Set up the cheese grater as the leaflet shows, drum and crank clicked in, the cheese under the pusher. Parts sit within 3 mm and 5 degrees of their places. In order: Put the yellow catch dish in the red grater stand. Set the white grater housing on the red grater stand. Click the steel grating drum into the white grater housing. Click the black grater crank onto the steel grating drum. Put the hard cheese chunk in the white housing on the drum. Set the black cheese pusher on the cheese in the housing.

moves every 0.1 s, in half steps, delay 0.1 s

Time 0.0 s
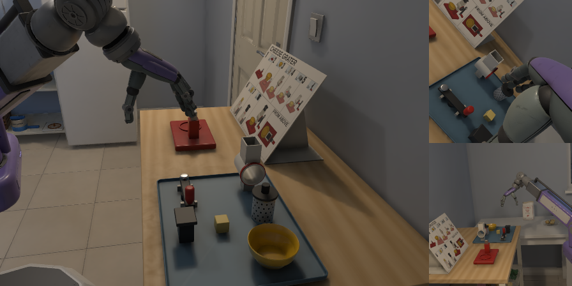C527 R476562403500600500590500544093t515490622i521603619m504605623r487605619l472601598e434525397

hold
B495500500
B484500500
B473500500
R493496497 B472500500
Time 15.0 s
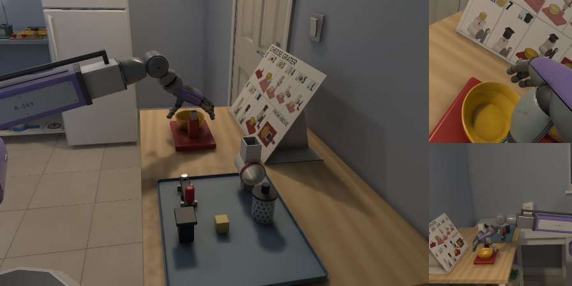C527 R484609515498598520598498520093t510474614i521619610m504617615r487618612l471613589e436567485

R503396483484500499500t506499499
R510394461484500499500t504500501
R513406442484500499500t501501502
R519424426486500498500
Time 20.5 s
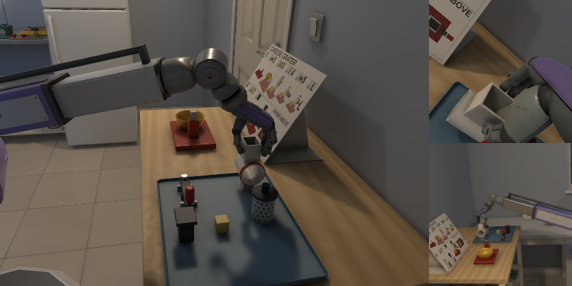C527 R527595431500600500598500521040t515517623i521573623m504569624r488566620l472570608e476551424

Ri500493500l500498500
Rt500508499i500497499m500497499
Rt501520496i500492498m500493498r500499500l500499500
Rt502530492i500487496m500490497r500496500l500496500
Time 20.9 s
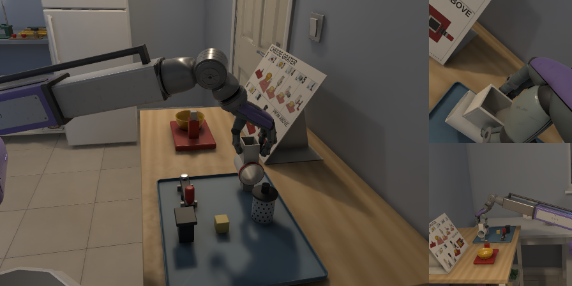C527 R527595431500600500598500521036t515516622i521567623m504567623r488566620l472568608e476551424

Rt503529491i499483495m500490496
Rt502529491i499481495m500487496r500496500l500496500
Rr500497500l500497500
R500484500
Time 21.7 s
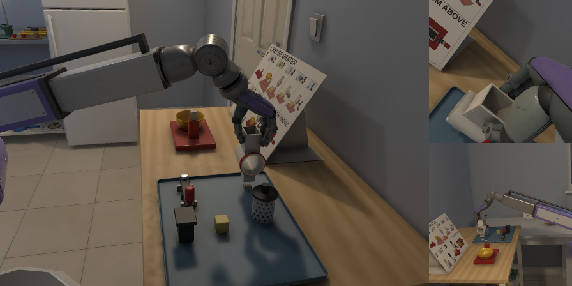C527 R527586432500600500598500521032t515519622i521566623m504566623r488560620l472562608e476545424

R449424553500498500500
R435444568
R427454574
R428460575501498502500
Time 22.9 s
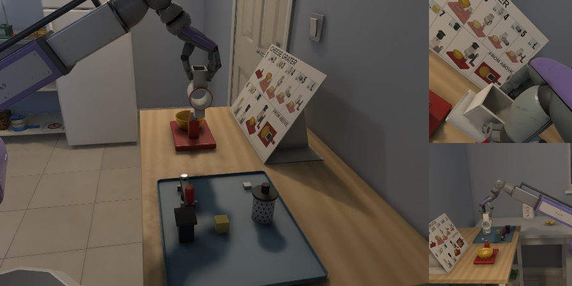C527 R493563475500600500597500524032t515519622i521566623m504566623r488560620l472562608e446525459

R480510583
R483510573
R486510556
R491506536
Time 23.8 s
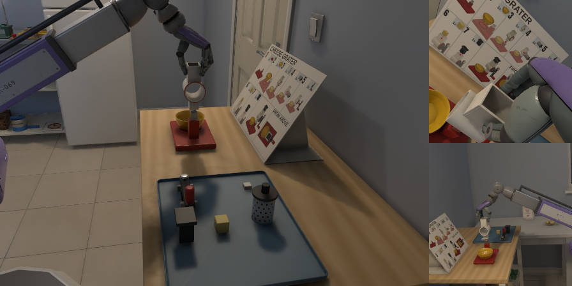C527 R488566495499600500597501524032t515519622i521566623m504566623r488560620l472562608e442527477

hold
R499498496
Rt501529491m501487495
hold
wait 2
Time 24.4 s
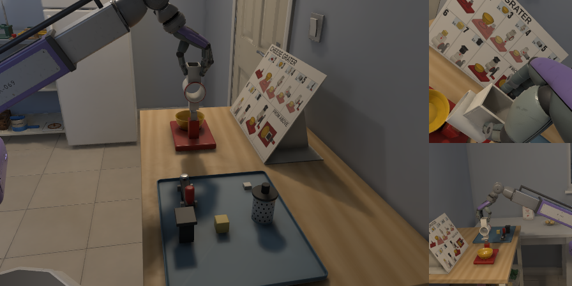C527 R488566494499600500597500524032t515519622i521566623m504566623r488560620l472562608e442527476

R500500497
R500504497
R500506497
R499506496
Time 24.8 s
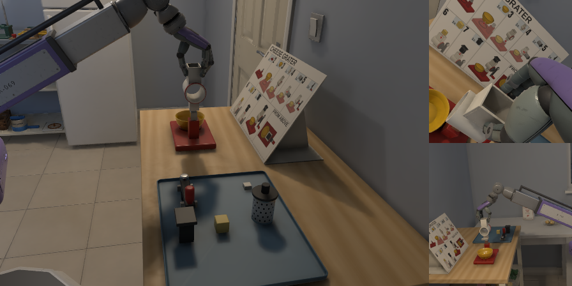C527 R489567494499600500597501524032t515519622i521566623m504566623r488560620l472562608e442528476

R498506497
R499506498
R499508498
R499508498
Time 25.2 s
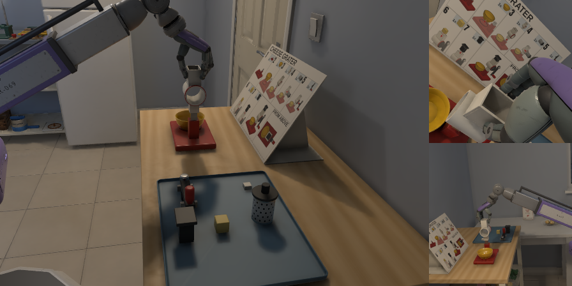C527 R489568494500600500597500524032t515519622i521566623m504566623r488560620l472562608e442529476

R499510498
R499510498
R499510498
R499508498
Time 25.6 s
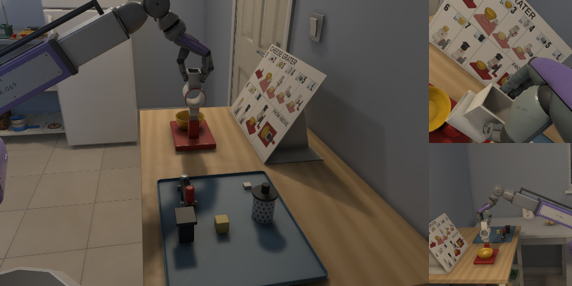C527 R489571494499600500597501524032t515519622i521566623m504566623r488560620l472562608e442531476

R499508498
R499508498
R499508498
R499508498
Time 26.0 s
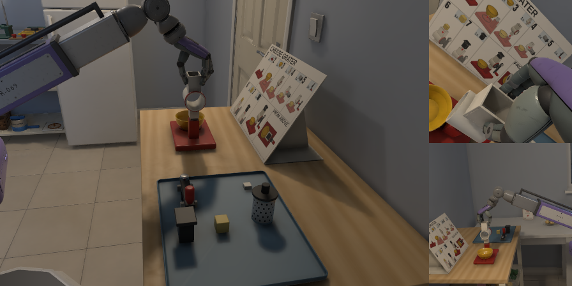C527 R489573494499600500597501524032t515519622i521566623m504566623r488560620l472562608e441533476

R499508498
R499508498
hold
R499498498
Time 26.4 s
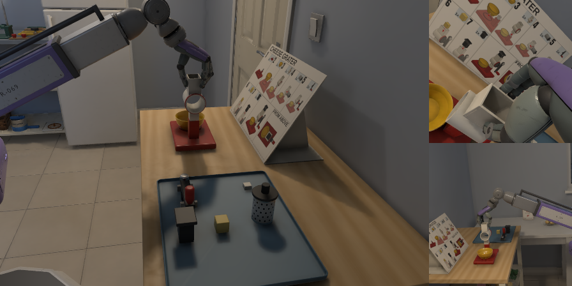C527 R489575494500600500597500524032t514519622i521566623m504566623r488560620l472562608e441535476

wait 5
R499498498t502527492i499484496
R499496498t501512498i500493499m500494498
Rt500499500i501500500m500501500
R499492498i500501500r500501500l500501500
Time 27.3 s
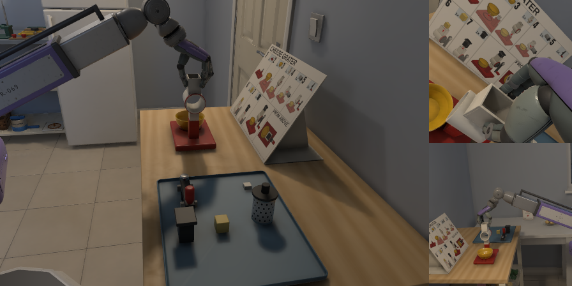C527 R489575494499600500597501524034t515518622i521567623m504566623r488560620l472562608e441535476

R499474498m500501500
R499452498t500500499i500501500m500501500r500502500l500502500
R499442498t500499500i500502500m500502500r500503500l500503500
R499450498t500496500i500506500m500506500r500507500l500507500
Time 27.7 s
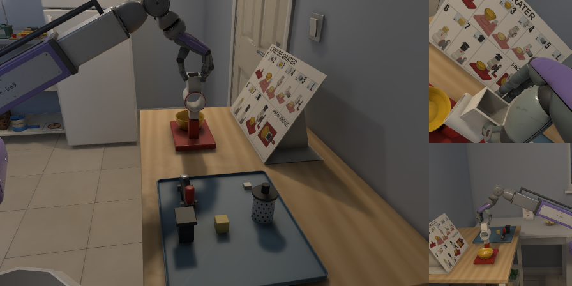C527 R489569494500600500597500524037t515517622i521569623m504569624r488561620l472563608e442531476

R499470498t500495500i500509500m500511499r500513500l500513500
Rt500494500i500511500m500512499r500512500l500516499
R499498498t500493500i500511500m500511499r500516500l500514498
Rt500494500i500510500m500509500r500515500l501511498
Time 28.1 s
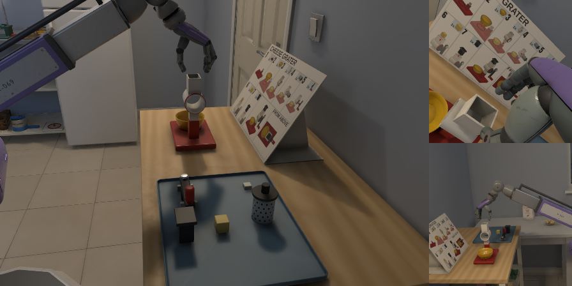C527 R489563494499600500597500524054t515511622i521580623m504581623r488575620l472579607e442525476

Rt500497500l500508498
hold
Rt500496500i501505499m501504500r500496499l500501500
Rt500490501i502510498m501509501r500479495l502486502
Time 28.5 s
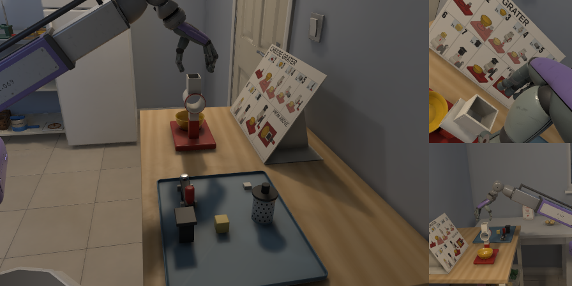C527 R489563494499600500597500524066t515507622i521588623m504588623r488588620l472588605e442525476

Rt500486500i503514496m502514500r502455479l505464496
Rt500488500i502511497m502513500r503453463l508451477
Rm501509499r504469467l507463469
Rr502490484l504482473
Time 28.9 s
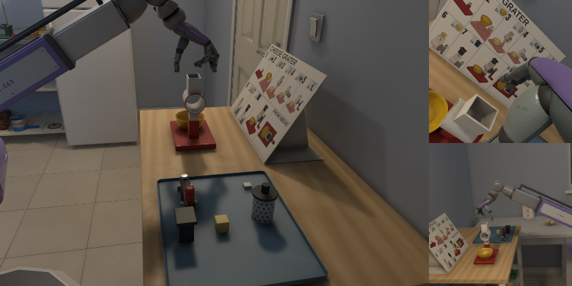C527 R489564494499600500597500524093t515492622i524602620m506603623r490538592l478543593e442525476

Rl502496489
Rr500499497l502498496
R503498483500502500500t501503500i500497501m500496500r500498495l502499496
R508498455499508498500t501507500i500494502m500493500
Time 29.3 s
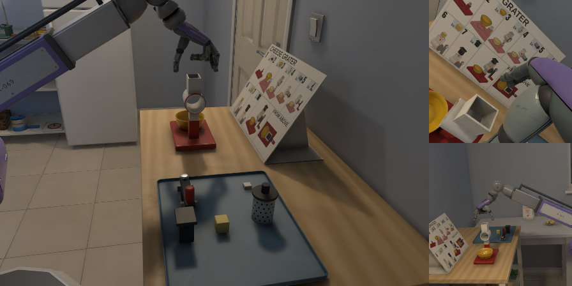C527 R489564494499600500597500524093t515490622i524603619m506605623r491533582l481533574e442525476

R517500424499514498500t500509499i500491502m500490500r500499497
R524502399500518500500t500510499i500490502m500489500
R529508389500522500500t500510500i500491502m500489500
R534512385500522500500t500511500i500492501m500489500
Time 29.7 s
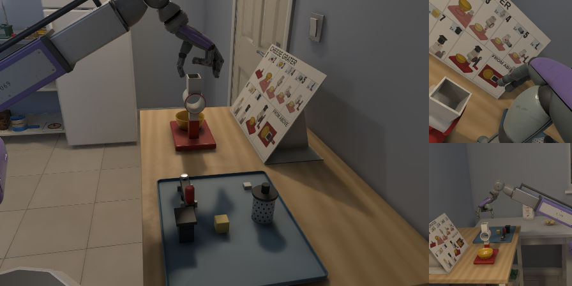C527 R493564478500600500599500514076t515502622i524592622m506593623r491531579l482532571e444526467

R539518389500522500500t500510500i500491501m500494500
R544524393499522498500t500508500i500494500m500495500
R547528396499524498500t500501500i500499500m500499500
R551534398497522500500t500502500i500496500m500495500r500499498l501500498
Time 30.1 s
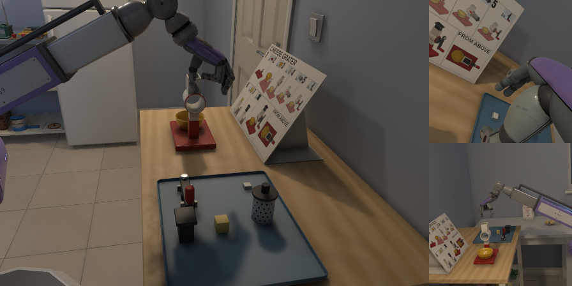C527 R501568456500600501600500499055t515513622i524583623m506584623r491531579l482532571e450529452

R553538401497522500500t500496500i500499500m500499500r500500499l501500500
R555540405499522498500t500499500i500498500m500498500
R555542405499522498500t500503500i500499500m500498500
R556542406499522498500t501515498i500493500m500492499r500499497l501500498
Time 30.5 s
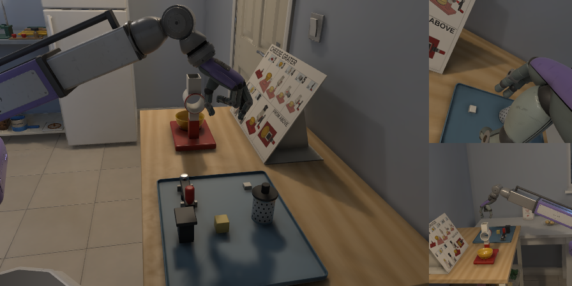C527 R512576437500600500599500483055t515511622i524581623m506582623r491531578l482532571e459535439

R556542406499522498500t500501500i500501500m501500500r500500499l500501500
R556540406499522498500t499497500i500502500r500500501l500500501
R553538409499522498500r500500501
R550538415499520498500
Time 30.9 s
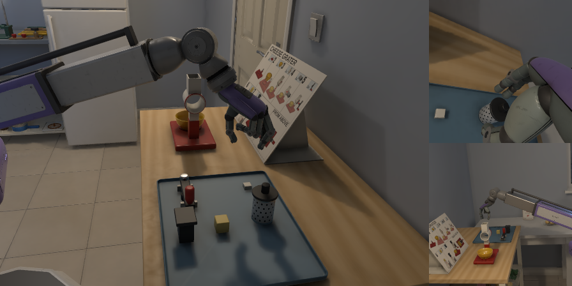C527 R524585418500600500595500469050t515515622i524580623m507580623r491531578l481532570e471542426

R542532428499516498500
R532524445499512498500
R520514466497508500500
R508506484
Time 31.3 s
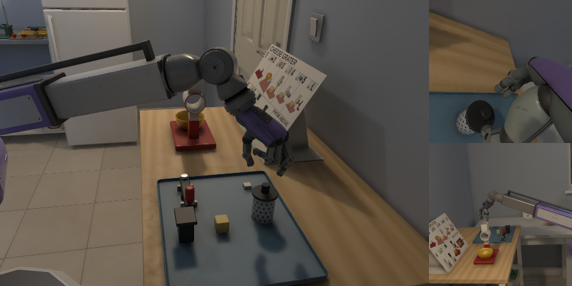C527 R532591404500600500591500459052t515514622i524581623m507581623r491531578l481532571e480547416

R500498497500502500500
hold
hold
hold
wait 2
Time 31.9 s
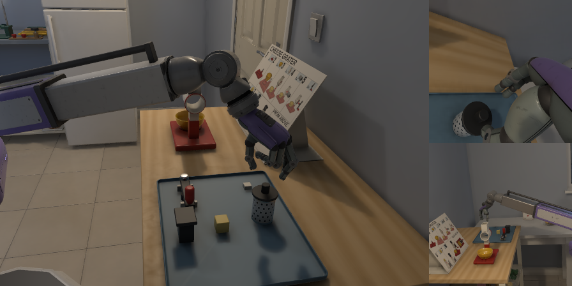C527 R532592403500600500590500457052t515514622i524581623m507581623r491531578l481532571e482548415

R498498501
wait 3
R496518501t500502500i500498500m499496500
R496538501t500504500i500496500m499495500
R496546501m500495500
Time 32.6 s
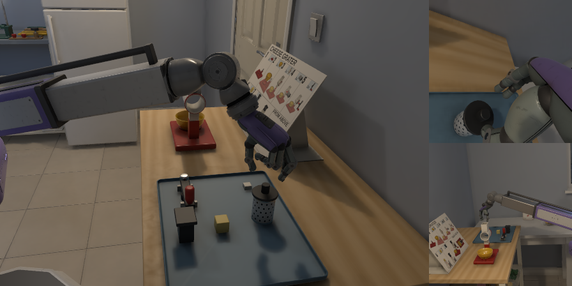C527 R532594403500600500590500457050t515515622i524580623m506579623r491531578l481532571e481549415

R497540500t500503500i500496500m500495500
R497530500i500495500m500495500
R499524498t500502500i500494500m500495500
R499514498t500502500i500494500m500495500
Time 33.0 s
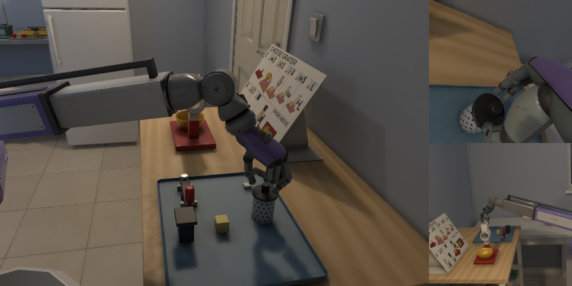C527 R532602403500600500590500457040t515518622i524574623m506572623r491531578l481532571e481556415

Rt500504500i500494500m500495500
Rt500504500i500494500m500495500
Rt500505500i500494500m500495500
Rt500505500i500493499m500495500
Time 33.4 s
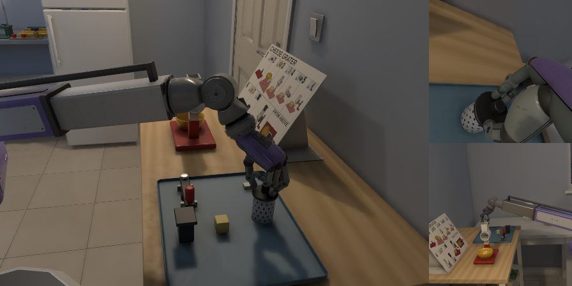C527 R532603403500600500590500457029t515522622i524566623m506566623r491531578l481532571e481558415

Rt500505500i500494499m500495500
Rt500505500i500496499m500495500
Rt500505500m500495500
Rt500505500m500496500
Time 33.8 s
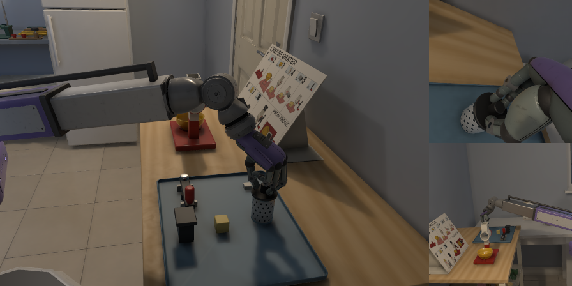C527 R532603403500600500590500457017t515528622i524560622m506560623r491531578l481532571e481558415

Rt500505500
Rt500501500m500499500
hold
R498498501t500507498i500502500m500496498r500500499l501500500
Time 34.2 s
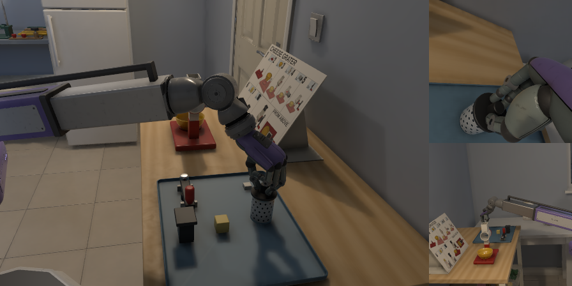C527 R532603403500600500590500457014t515530622i524559622m506558624r491531578l481532571e481558415

Rt501516495i499498500m500492497r500499496l501500497
Rt502523491i498494498m499488494l502499496
Rt502522491i498492498m499487494r500499496
Ri499491497m499485493r500499496l502500496
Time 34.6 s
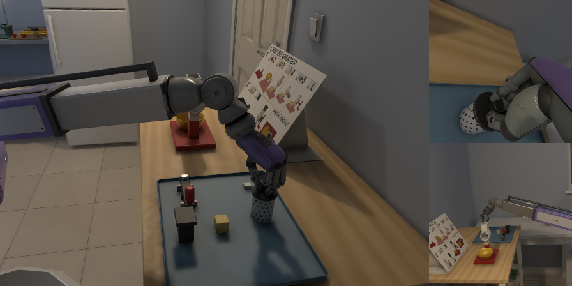C527 R532603403500600500590500457010t516534621i523560622m506558623r492530575l482531567e481558415

Rt501517493i499492498m499487494r500499496l502499496
Rt500514495i499494499m499489495r500499496l501499496
Ri499495499r500499496l501499496
Rr500499496l501500497
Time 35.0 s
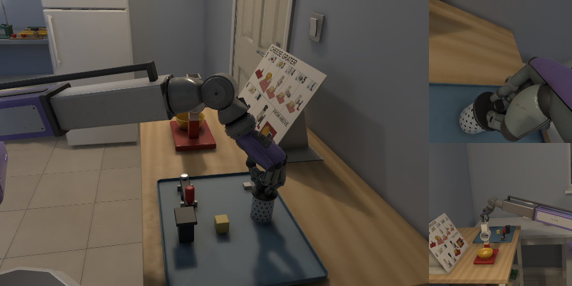C527 R532603403500600500590500457010t516534622i523560622m506557623r492529571l483530562e481558415

R498484501t499515495r500499496l501500497
R497458502r500499496
R491442509506500501500
R483446517520500503500r500500497l500501499
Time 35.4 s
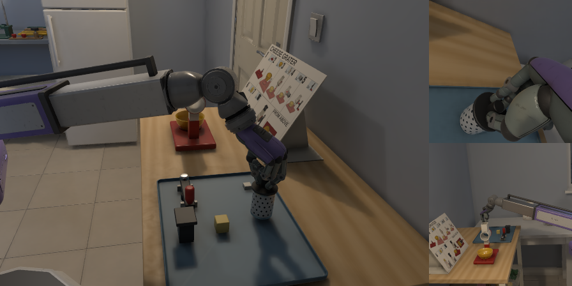C527 R532598404500600500590500457010t516533622i523560622m507557623r492528567l484530558e481555416

R474460526531500505500t500518493i499495498
R468470530536500506500t501520492i499493498m499488494l500501499
R465476534539500507500t501522491i499492498m498487494r500501498
R465480537539498507500
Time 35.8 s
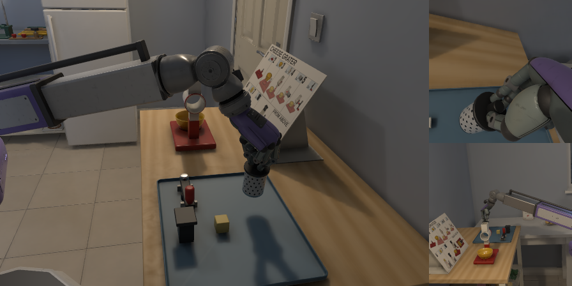C527 R527591410497598521590512458010t516534622i523560622m507557623r492528565l483531557e478547412

R465482537539498507500r500501498
R466484539541500506500t500520491
R467488540542500507500
R467492540540498508500
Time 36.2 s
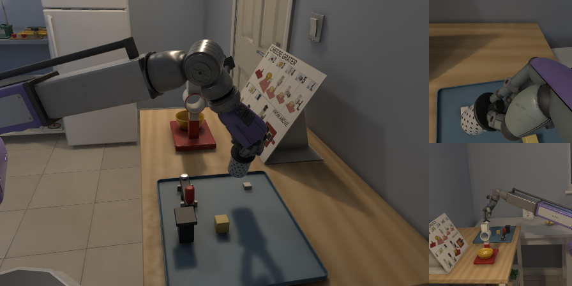C527 R520588418493588546590526464008t516535622i523559622m504556623r492529564l483531556e474544408

R467496540540498508500
R468500542541500506500
R468502545541500506500
R468506545539500507500
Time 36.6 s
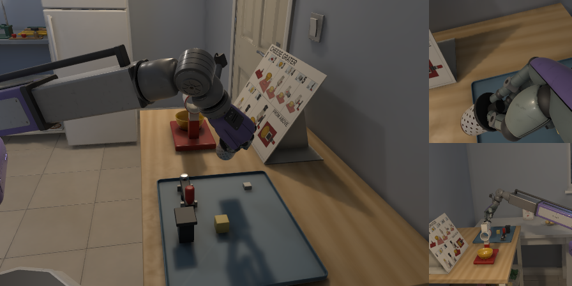C527 R513587427489572568588539474008t516535622i523559622m504556623r492529564l483531556e470548404

R468508545540498508500
R469508546542498507500
R469508546541500506500
R469508546539500507500
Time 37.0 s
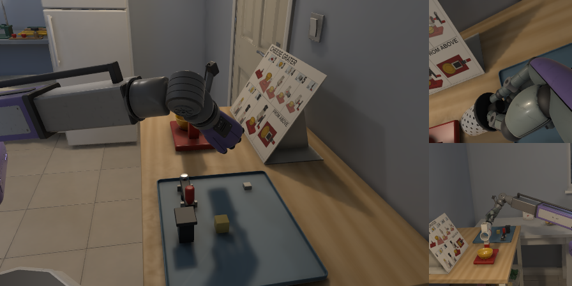C527 R507587437485550585586549487008t515535622i523559622m504556623r492529564l483531556e466556403

R469508546539500507500t499520492i499492498
R469510546539498507500
R467510547539498507500
R467508547539498507500
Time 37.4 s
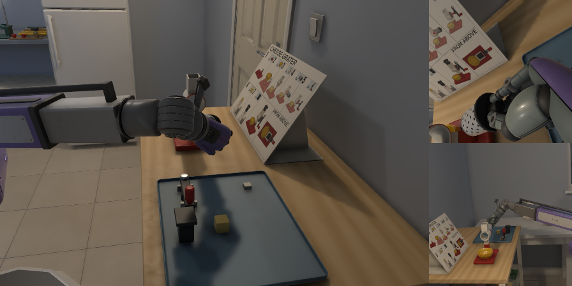C527 R501589447483525595584555501008t515534622i524559622m504557623r492529564l483531556e461566404

R470508548536500506500
R473506548533500506500
R477504548525500504500t500517493i498495498m501488494r499500498
R483502546t499513495i499496499m502490495
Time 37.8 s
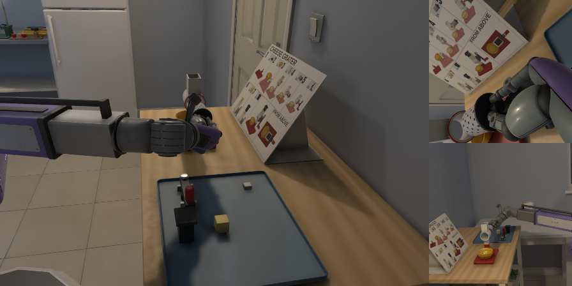C527 R495589457482500598581556515008t514534622i524558622m504557623r492529564l483531556e456578409

R488500535t500516494i499495499m501489495
Rt500519493i499494498m500488494
R498498504t501521491i498493497m499487493
Rm500486493r500500499
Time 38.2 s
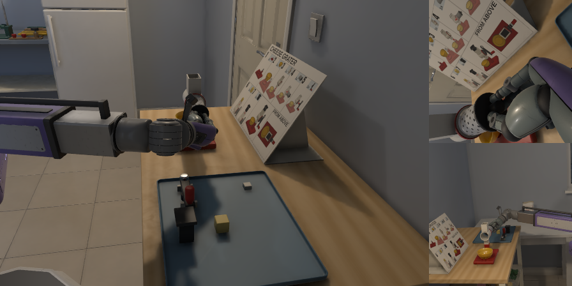C527 R493590463482497598581556516009t514534622i524559622m506557623r492529564l483531556e453580414

hold
R498498501t501520492i499492498
R500498503499500496500m498488494
R499496506499498488500
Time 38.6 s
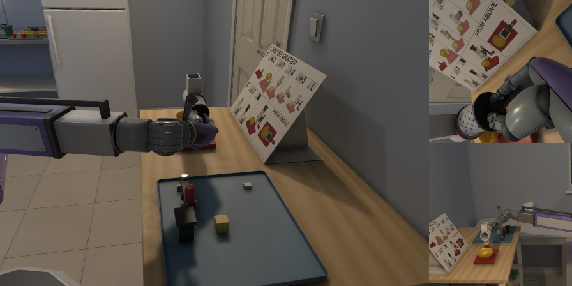C527 R494589463482497598581556516010t514533622i524559622m508557623r492529564l483531556e453580414

R499496506498498487500m497486493
R499496506498498487500
R499496508
R497498510
